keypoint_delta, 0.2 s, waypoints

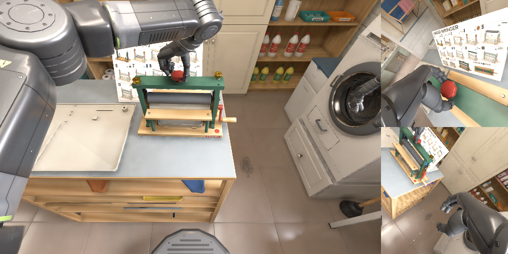R 395 277 264, 0 100 0, -34 0 94, 33, tips 15 23 125, 24 70 126, 6 71 126, -10 40 66, -21 39 60. L -47 337 509, 0 100 0, 80 0 -60, 55, tips 15 -12 124, 24 -82 126, 7 -82 125, -10 -40 66, -21 -39 59. Base. Head 0 50. Camera 1438, 0 77 64, 100 0 0

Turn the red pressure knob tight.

R499500499504501498500500507t500499500m501500500r500500500l500501499 L504500502497500503503500497t500500500i500499500m500500501r500500500l501501499 B500500500 E501497
